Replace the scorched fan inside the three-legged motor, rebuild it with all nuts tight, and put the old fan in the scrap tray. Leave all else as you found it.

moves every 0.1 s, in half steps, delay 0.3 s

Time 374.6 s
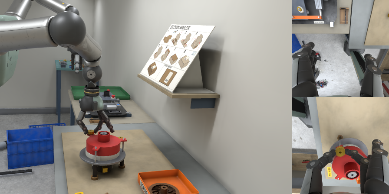C513 R455604523500600500594500534020t500480645i523586642m500518646r477583643e448505455 L410563657501600500524500403126t500576645i523426647m500426647r477426647e340462665

Rt500512496m500482493r500499500
R499496498t500504499m500494498r500499500
Rt500499500m500501500r500501500
R498496499r500501500
R498494499t500499500
R499490498m500500499
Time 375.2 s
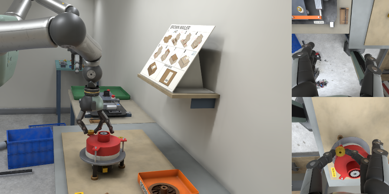C513 R455604523500600500594500533022t500479645i523586642m500519646r477583643e448505455 L410563657501600500524500403126t500576645i523426647m500426647r477426647e340462665

R499472498t500498500m500503500e495468503
R499458504500496500500t500493499i500505496m500507500r500507496e493450510
R504472537500480500500t500490499i500509494m500510500r500510494e505464541
R509496571500462500500t500489500i500513491m500511501r500509494e518488576
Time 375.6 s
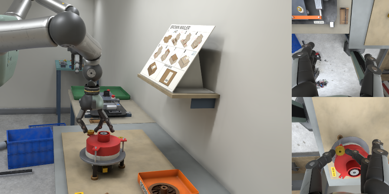C513 R456601523500600500594500533025t500478645i523586642m500520646r477583644e448502455 L410563657501600500524500403126t500576645i523426647m500426647r477426647e340462665

R517518596498450499500t500488500i500510492m500512500r500511491e525504603
R518532605500446500500t500489500m500511500r500509493e522516614
R518540607500444500500i500504497m500507500r500509493e516520614
R518542607501442498500i500506495r500507494e508530619
